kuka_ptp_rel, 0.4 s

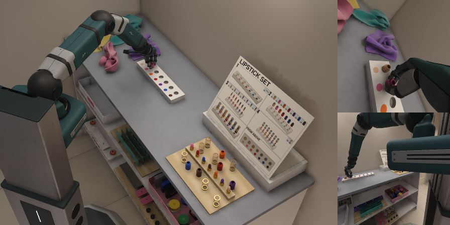R joints 9 73 68 0 -12, 757 -99 45, 2 -12 -99, 100 1 2, 15, tips 16 32 124, 24 63 125, 7 63 125. Torso joints 779. Base. Camera -798 -753 1401, 66 24 -71, 35 -94 1

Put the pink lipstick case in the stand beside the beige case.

PTP_REL {A1 0.11, A2 -2.58, A3 2.08, A4 0.48, A5 -0.09}
GRIP(23.3)
SET_thumb({thumb_x 0.1, thumb_y -7.8, thumb_z 1.3})
SET_index({index_x 1.5, index_y 5.4, index_z 1.5})
SET_middle({middle_x 0.1, middle_y 6.9, middle_z 1.1})
